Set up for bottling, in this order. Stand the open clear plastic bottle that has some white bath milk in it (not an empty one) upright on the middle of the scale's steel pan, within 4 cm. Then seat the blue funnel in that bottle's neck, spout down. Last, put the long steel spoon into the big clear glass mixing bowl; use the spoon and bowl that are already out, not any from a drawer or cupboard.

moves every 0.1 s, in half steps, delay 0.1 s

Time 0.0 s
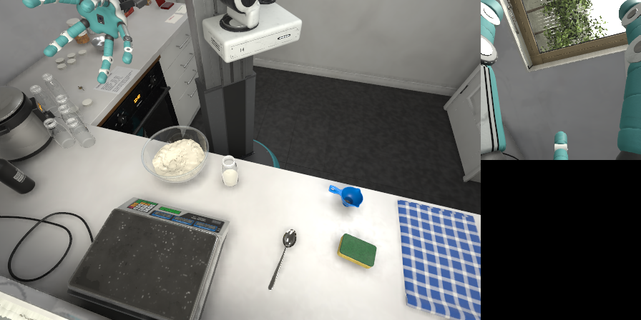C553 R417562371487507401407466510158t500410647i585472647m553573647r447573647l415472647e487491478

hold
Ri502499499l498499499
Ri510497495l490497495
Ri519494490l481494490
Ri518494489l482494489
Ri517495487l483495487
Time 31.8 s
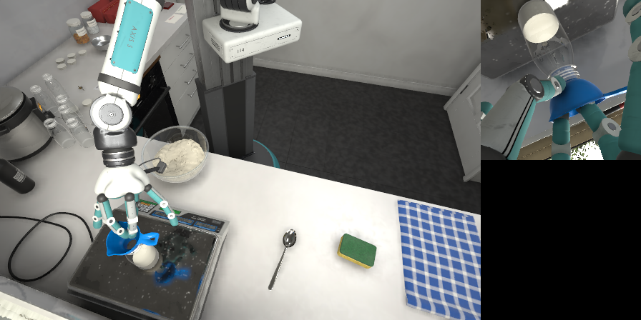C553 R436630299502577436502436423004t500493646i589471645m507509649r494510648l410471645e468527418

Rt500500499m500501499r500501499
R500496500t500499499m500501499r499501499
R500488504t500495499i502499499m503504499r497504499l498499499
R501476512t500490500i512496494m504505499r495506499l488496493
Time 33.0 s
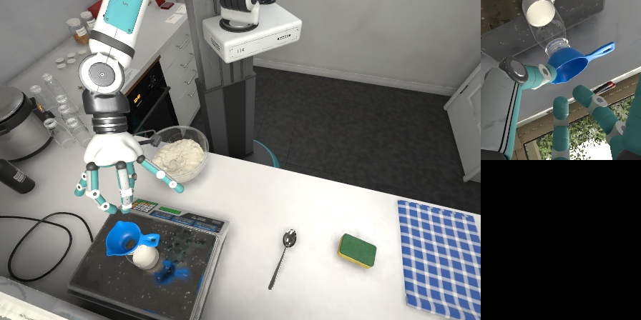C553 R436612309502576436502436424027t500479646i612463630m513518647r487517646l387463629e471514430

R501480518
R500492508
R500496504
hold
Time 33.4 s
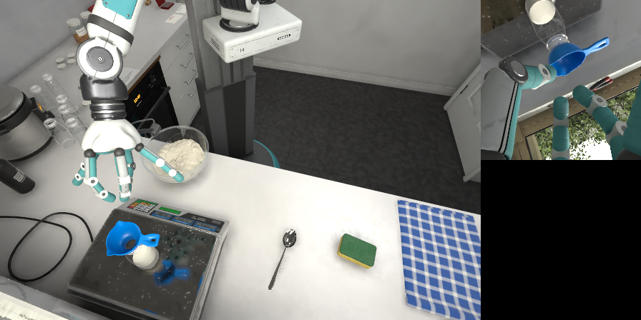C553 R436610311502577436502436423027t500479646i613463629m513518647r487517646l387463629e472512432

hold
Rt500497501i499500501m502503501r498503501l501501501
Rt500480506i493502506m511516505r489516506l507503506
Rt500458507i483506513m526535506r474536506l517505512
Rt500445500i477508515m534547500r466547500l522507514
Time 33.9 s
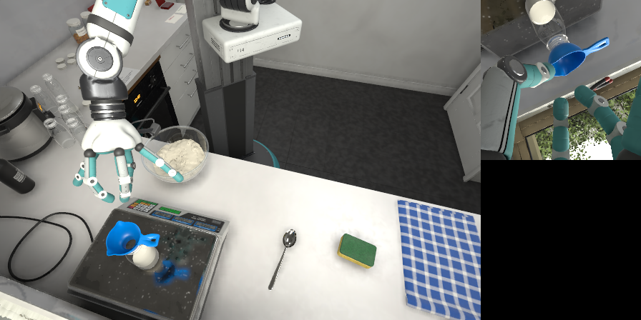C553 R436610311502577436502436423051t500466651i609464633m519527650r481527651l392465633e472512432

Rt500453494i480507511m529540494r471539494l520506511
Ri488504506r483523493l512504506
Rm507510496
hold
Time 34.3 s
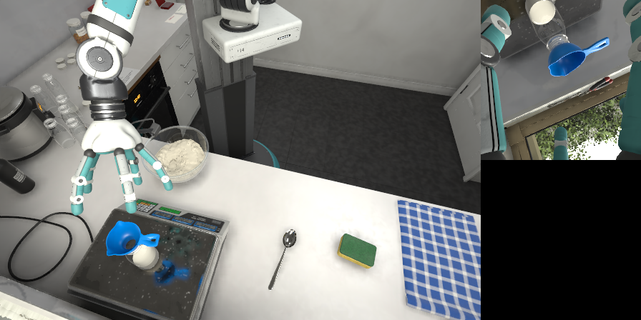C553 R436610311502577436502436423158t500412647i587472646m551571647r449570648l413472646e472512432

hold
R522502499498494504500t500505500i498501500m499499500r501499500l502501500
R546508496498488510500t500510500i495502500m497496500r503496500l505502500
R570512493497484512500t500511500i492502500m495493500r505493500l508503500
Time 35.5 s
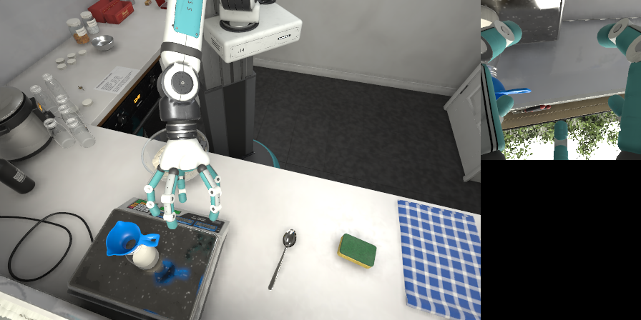C553 R473621306501574433545439434113t500432647i560480647m537551647r463551647l440480647e487512427

R570534497499480528500t500508500i489504500m493491500r506491500l511504500
R562534497499480528500t500508500i489504500m493491500r507491500l511504500
R558534497499482526500t500508500i489504500m493491500r507491500l511504500
R558536495501482528500t500508500i489504500m493491500r507490500l511504500
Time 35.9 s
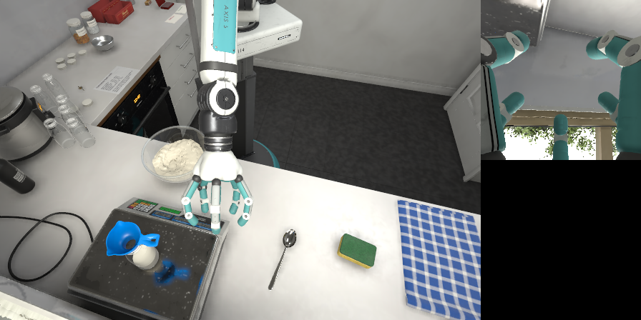C553 R488629305496573432565450443089t500442647i547485647m529540647r471540647l453485647e494515423

R560538497503482532500t500509500i489503500m493490500r507490500l511503500
R562540497506482534500t500510500i489503500m493490500r507490500l511503500
R562542499505482532500t500511500i489503500m493490500r507491500l511503500
R562544499505482532500t500511499i494502499m496495499r504495499l505502499
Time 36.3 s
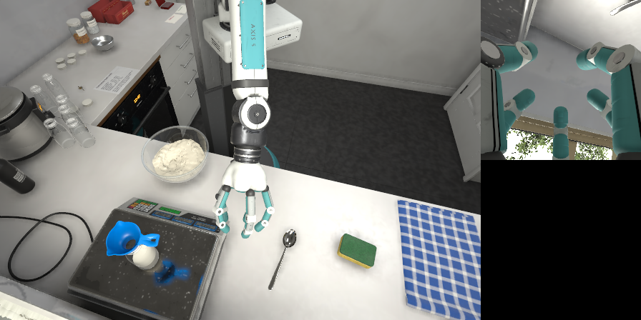C553 R500638304488573433582469452062t500454647i534489647m521529647r479528647l466489647e503521418

R560544497507482532500t500511499i494502499m496495499r504495499l506502499
R560544497507482532500t500511500
R560544497507482530500t500508500i499500500m500499500r500499500l501500500
R560544497507484528500t500503499i494502498m496494498r504495498l506502498
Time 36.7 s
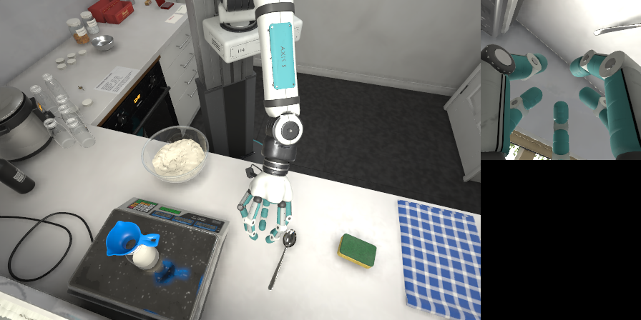C553 R513647303480573435592492462043t500468647i527491646m517523646r484523646l473491646e512529413

R558546497507486526500t500502499i499501500m499499500r501499500l501500500
R550546496505488524500t500501500l499500500
R538544494505490522500t500506498i495502498m497496498r503496498l504502498
R524540493505492518500t500500501i501500501m501501501r499501501l500500501
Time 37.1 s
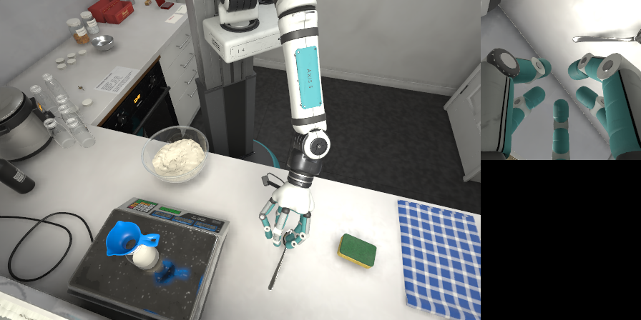C553 R525658302472572436595511472038t500471646i525492646m515521646r485521646l474492646e521540409

R514536491505494516500t500499500i500500501m500499500r500500501
R504534490505496512500t500504499i494502498m496495498r503495498l505501498
R496536490t500501501i501499501m501502501r499501501l499500501
R492534490t500500501i503499501m502503501
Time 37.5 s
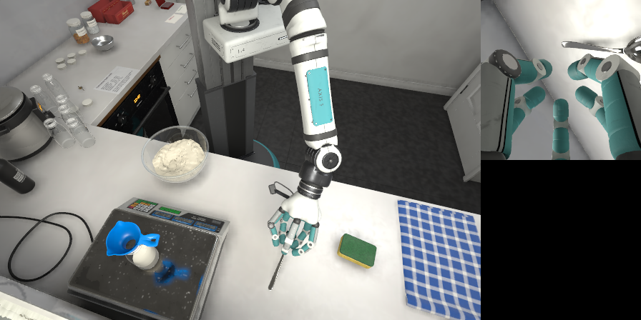C553 R527666299467571437594522476031t500474645i521493645m513518645r487518645l478493645e524549405

R492530490
R496518494r499502500
hold
hold
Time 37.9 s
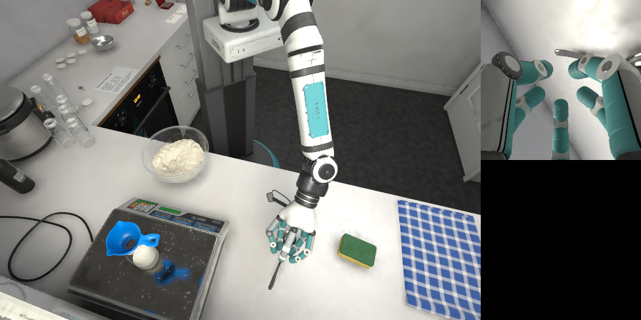C553 R526672298467571437594522476038t500473647i525492647m516522646r485521647l475492647e523553404

hold
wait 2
R498498500
R496498500
hold
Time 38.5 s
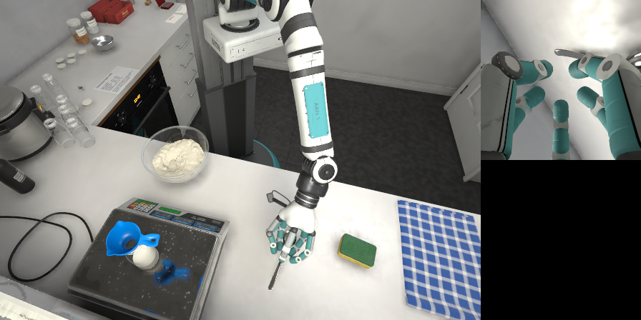C553 R526672297467571437595522476038t500473647i526492647m516522647r484522646l475492647e523554404

hold
hold
R498518502
R498538502
R498544502
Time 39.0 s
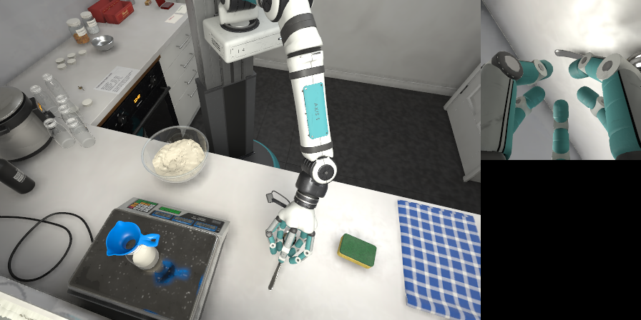C553 R526674297467571437595522476038t500473647i526492647m516522646r484522646l475492647e524557403

R500536502
R500532502
R498530502t500502500i498500500m499499500r501499500l502500500
R498518504t500502499i497501499m499498499r501498499l503501499
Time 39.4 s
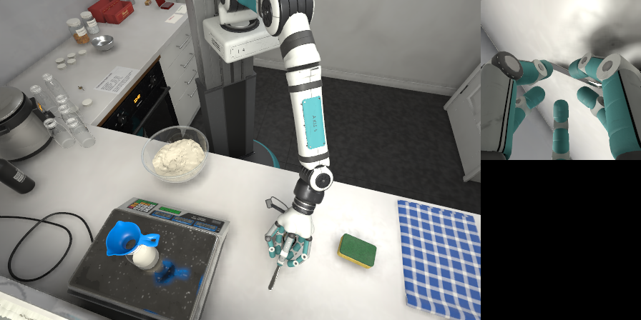C553 R526682297467571437594522476038t500473647i526492647m516522647r484522646l475492647e524563402

R500510506t500508497i489503495m494491496r506491496l511503495
R502502506t500503500i498501500m499498500r501498500l503501500
R500502506t500503501i498501501m499498501r501498501l502501501
R500502506t500501501m500500502r500500502l501500502
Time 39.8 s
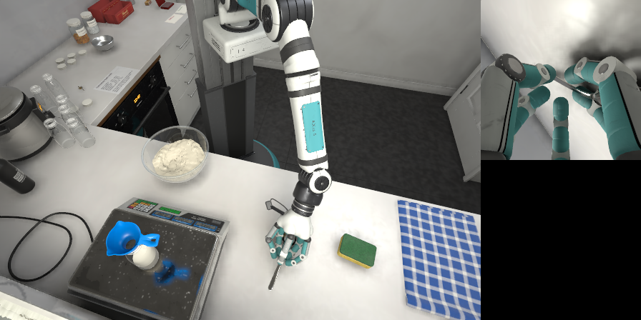C553 R526685298467571437595522476027t500478646i520493645m512517645r487517645l481494645e524564402

R500502506t500504500i498501501m499498501r502498501l503501500
Rt500504500i497501501m499497501r503497500l503501500
Rt500502499i498502499m499497499r503497498l504501498
R498500502t500508496i490504494m494491494r507490494l512504494
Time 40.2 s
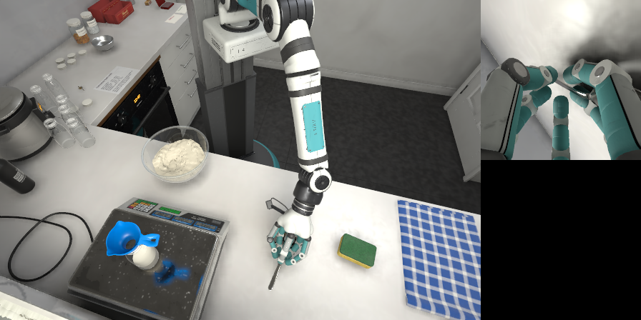C553 R527685299468571437595522476021t500482646i517494646m510515646r489515646l483494646e525564402

Rt500513492i482507488m489484488r512484488l520506488
Rt500517490i477508484m486480484r514480484l524508484
hold
hold
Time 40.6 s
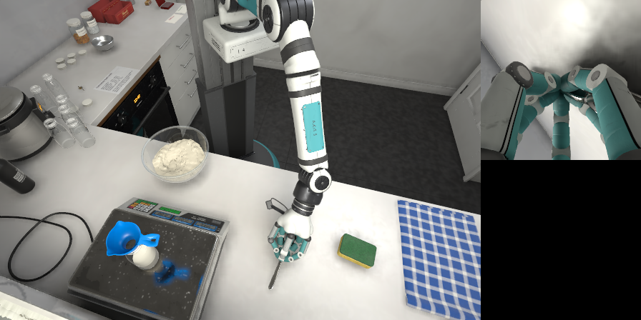C553 R527686299467571437595522476002t500490641i509496641m505507641r496507641l492498642e525564402

Rr509486488
Rl519505486
R498488502
R498476502i483508487
R498470502
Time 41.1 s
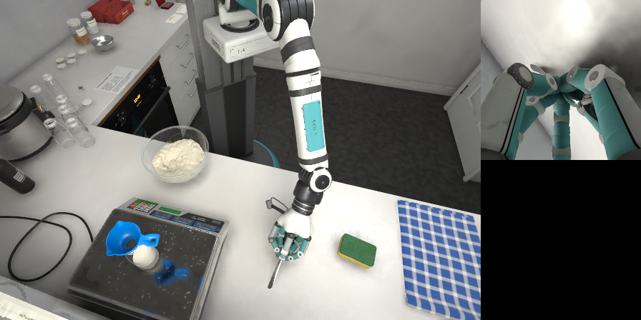C553 R527683299467571437595522476001t500491641i508496641m505507641r496507641l492498642e525562402

R498468502
R498458502
R498448500r508485488
R500444500
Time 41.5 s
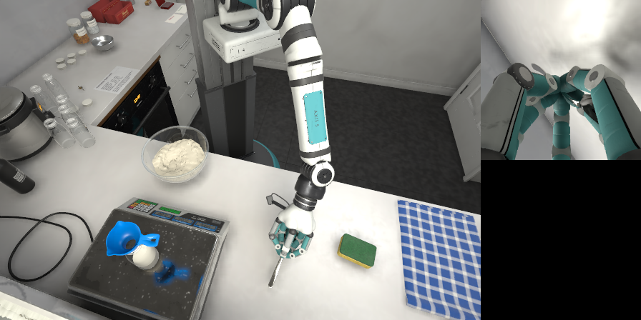C553 R526675299468571437595522476001t500491641i508496641m505507641r496507641l492499642e524555403

R498446502i483509487
R498456502
R498470502
R498484502
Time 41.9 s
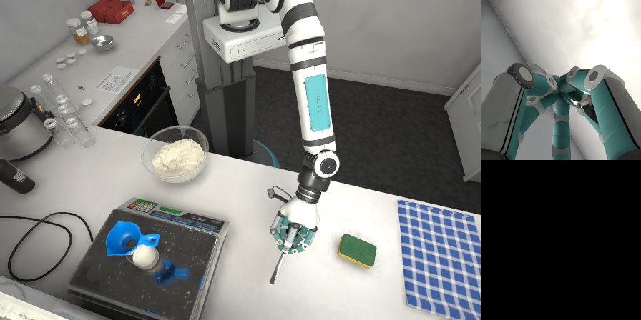C553 R526666299468571437595522476001t500491641i508496642m505507641r496507641l492499642e523549406

hold
Ri484509487
hold
R496496504m491485488
R485486515
R471472529502502498500
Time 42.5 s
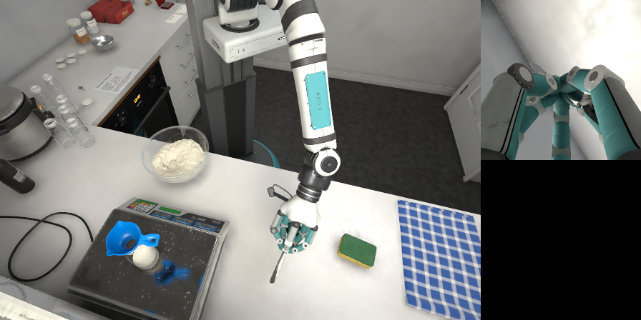C553 R526665299467571437595522476001t500491641i508496642m505507641r496507641l492498642e523546406

R454458546504502498500
R441450559504504498500
R433446567504504498500
R433446569506506498500
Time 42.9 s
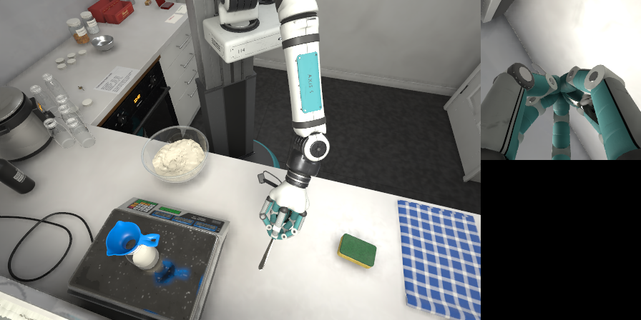C553 R516656309467573439594521475001t500491641i508496642m505507641r496507641l492498642e516531412

R429452571506506498500i484510486
R427460571506506498500r508485488
R425466574506508498500
R425470576506510498500i484510487
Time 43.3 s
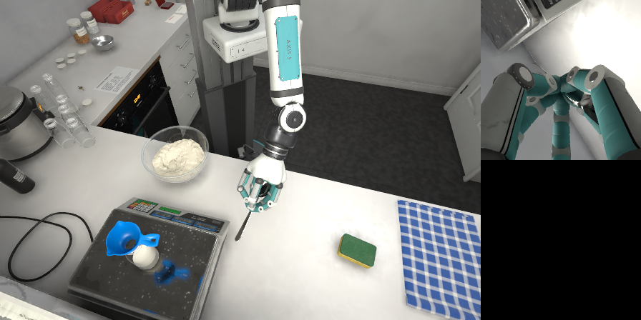C553 R501647324467575443594520472001t500491641i508496641m505507641r496507641l492499642e508517422

R426476578504510498500
R424482578504510498500
R424486578506510498500r507484488
R424488578506512496500
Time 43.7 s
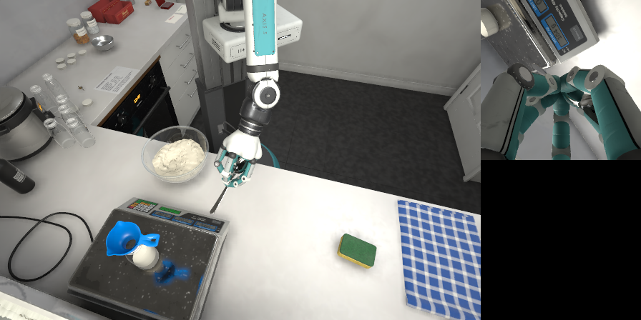C553 R485643340464578448592519466001t500491641i508496642m505507641r496507641l492499642e501509431

R424490578504512496500
R424492578504514498500
R424492578506514498500
R426492578506514498500
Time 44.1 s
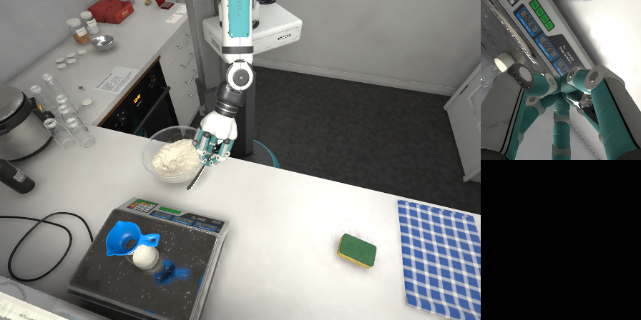C553 R469641357462580454589518458001t500491641i508496642m505507641r496507641l492499642e493503439

R426494578504516498500
R427498575504516498500
R437506565504512498500
R448514554502508498500
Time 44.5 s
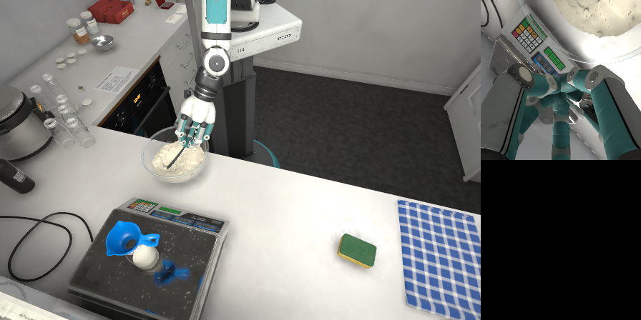C553 R453640373460582460585517450001t500491642i508496642m505507641r496507641l492498642e488500446

R458526544500506500500
R464534538500504500500
R471534529i484511486
R479526523
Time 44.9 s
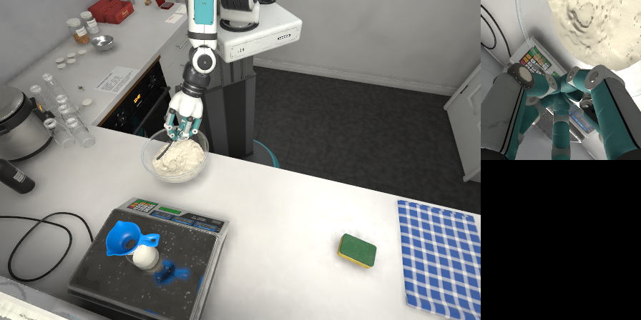C553 R444646381459583462583517447001t500491642i508496642m505507641r496507641l492498642e482502444

R489514513
R496504506
hold
hold
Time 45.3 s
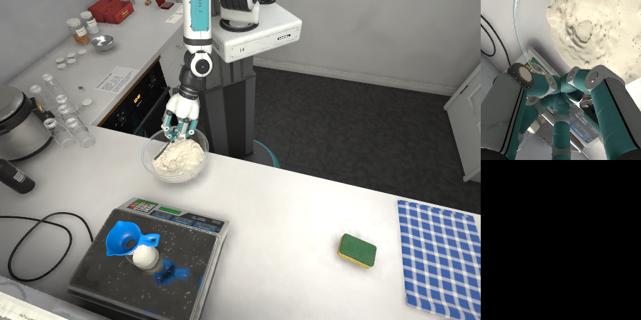C553 R442649383459583462583517447001t500491641i508496642m505507641r496507641l492498642e481502442

hold
hold
R500522500
R500546502
R500560502
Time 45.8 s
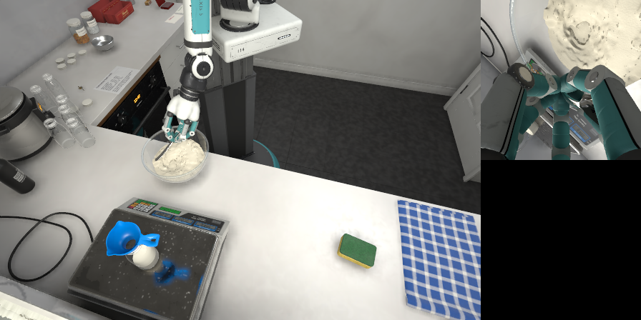C553 R442654383459583462583517447001t500491641i508496642m505507641r496507641l492499642e479506438

R500560500
R500552502r506484488
R500538502500500500500
R500530504
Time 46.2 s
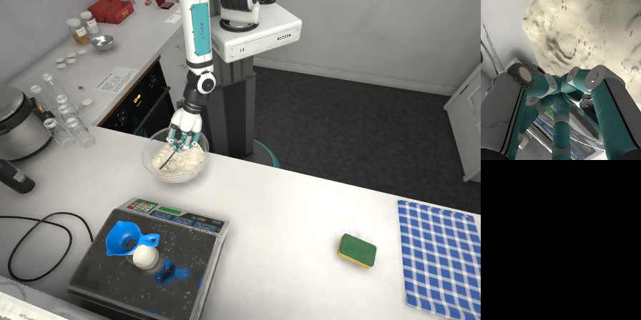C553 R442665383459583462583517447001t500491641i508496642m505507641r496507641l492499642e475514428

R502526504
R502526502
R500522500
R500514502
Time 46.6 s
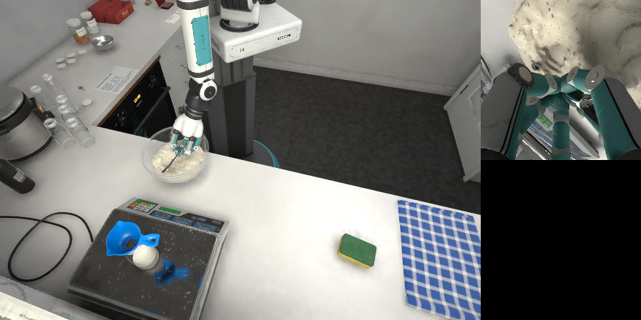C553 R442671383459583462583517447001t500491641i508496642m505507641r496507641l492498642e474519423

hold
Ri484512486m491485487
hold
hold
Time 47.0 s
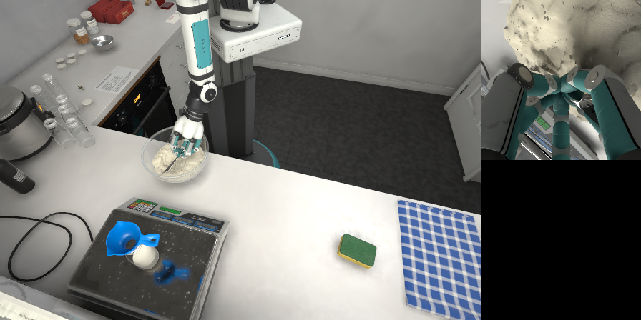C553 R442672383459583462583517447001t500491641i508497642m505507641r496507641l492499642e474519423

hold
Rt500508495i487507490m493488490r506487491l515504490
Rt500503498i495504497m497495497r502495497l506502497
R500496502t500499500i500501500m500501500r500501500l499500500
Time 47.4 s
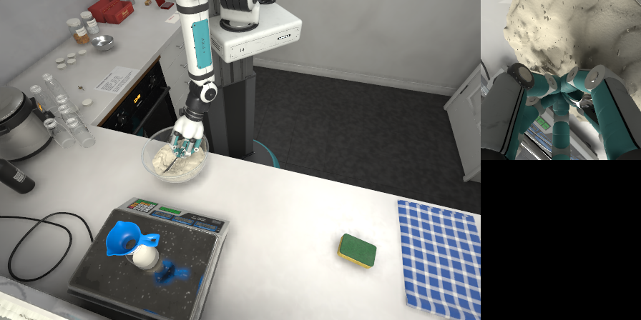C553 R442672383459583462583517447002t500490642i509496642m505507642r496507641l492499642e474519423

Ri501500500
Rm501500500r500500499
Rt500499499i501500499m501500499r499500499l499499499
Rt500498500i502500500m502501500r498501500l498499500
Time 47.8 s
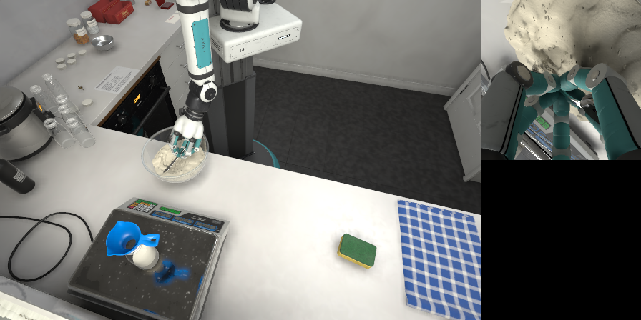C553 R442671383459583462583517447006t500488642i511495642m506509642r495509641l490498642e474519423

Rt500492501i508498501m506507501r495506502l492497501
Rt500489503i514497503m510512503r492509504l489495503
Rt500490503i514497503m509511503r492510504l489495503
Rt500493503i508498503m505506503r494507503l492497503
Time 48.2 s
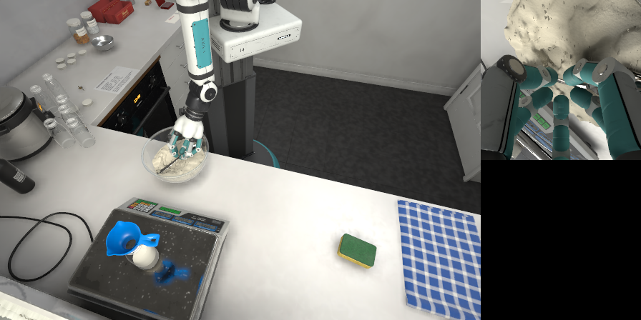C553 R442671383459583462583517447028t500478644i523493645m514519644r488517644l480494644e474519423

Rt500496502r497505502l495498502
Rm500501501
Rt500498501r499502501
R500496502
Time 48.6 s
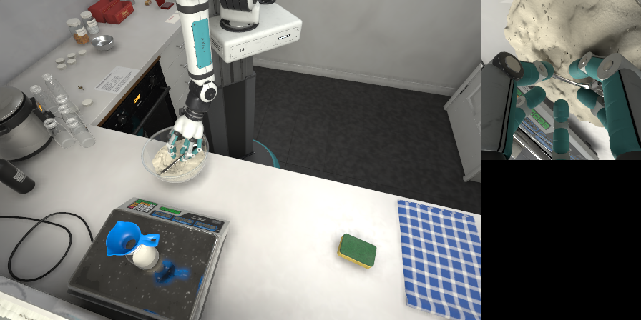C553 R442671383459583462583517447037t500474646i526492646m516522646r485521646l475492646e474519423

hold
R500496502
hold
R500494502
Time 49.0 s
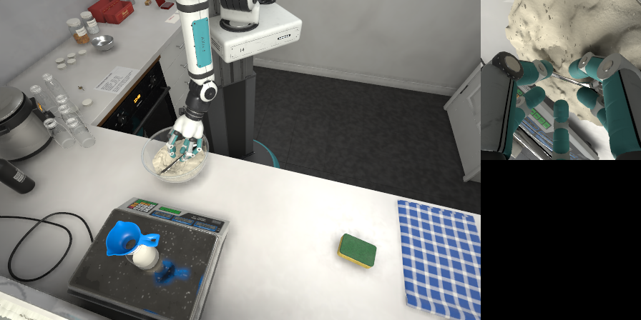C553 R442671383459583462583517447038t500473647i526492646m515522646r485522646l475492646e474519423

R500480502
R500464502
R500454502
R500450502
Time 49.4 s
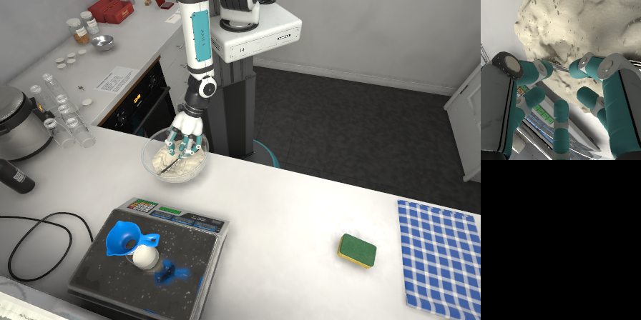C553 R442665383459583462583517447038t500473647i526492646m515522646r485522646l475492646e476513428

R500450502
R502448502t500499499i501500500m501501500r499501500l498499500
R506442506t500495499i505499500m503504500r497504500l495498500
R508436510t500492500i508497500m505507500r495507500l492497500
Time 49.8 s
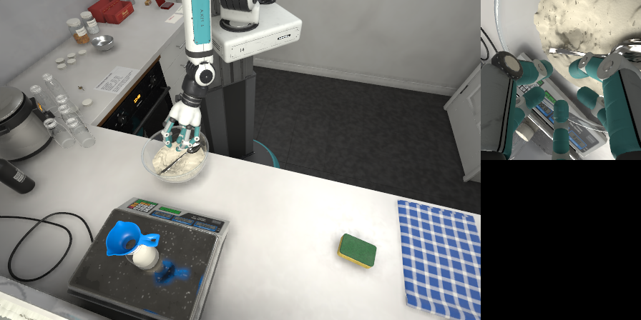C553 R443653384459583462583517447041t500471646i527491646m516523646r484523646l473491646e480505439

R513428513t500490500i510497500m506509500r494508500l490497500
R517422515t500489500i511496500m507509500r493509500l489497500
R517422515t500492500m505507500r495507500l491497500
R515430515
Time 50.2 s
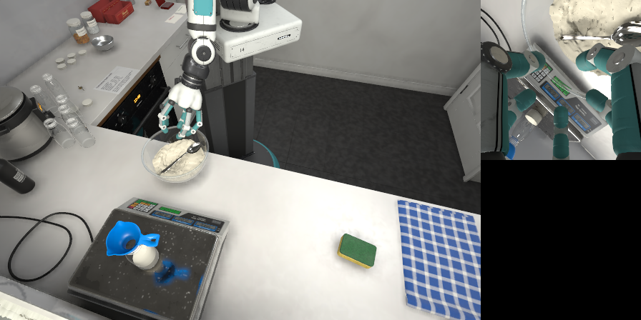C553 R446637387459583462583517447066t500459646i539487646m524533646r476533646l462488646e487496456

R511446512r498502500
R506464508
R502482504
hold
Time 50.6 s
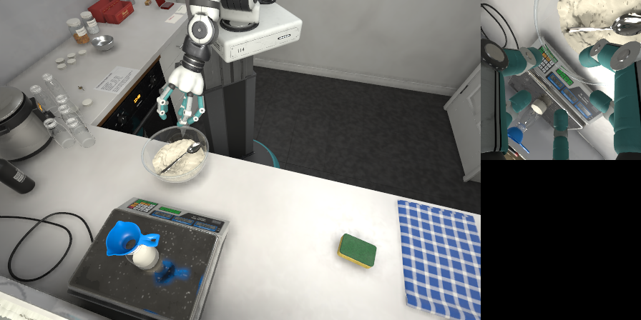C553 R448629389459583462583517447070t500457646i541487646m525535646r475535646l459487646e490493466

R500500500
hold
hold
hold
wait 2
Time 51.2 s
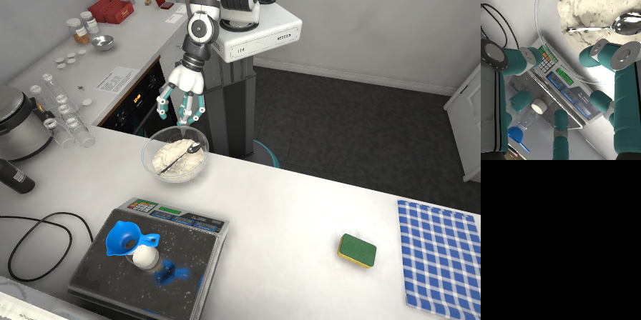C553 R448629389459583462583517447070t500457646i541487646m525535646r475535646l459487646e490493466

hold
hold
hold
hold
